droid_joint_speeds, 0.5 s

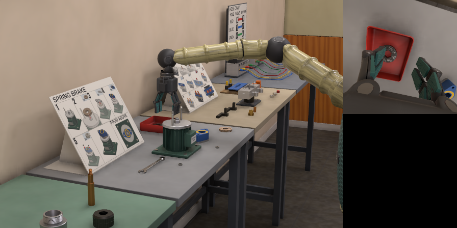R joints 120 45 52 69 -65 -83 -58, 891 -466 83, 1 0 -100, -96 27 -1, 73. Torso joints 490. Camera 413 1890 680, 19 -95 -25, -98 -19 0

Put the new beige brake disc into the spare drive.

[0.30, 0.39, -0.09, 0.68, -0.15, -0.01, 0.48, 0.31, 0.001]
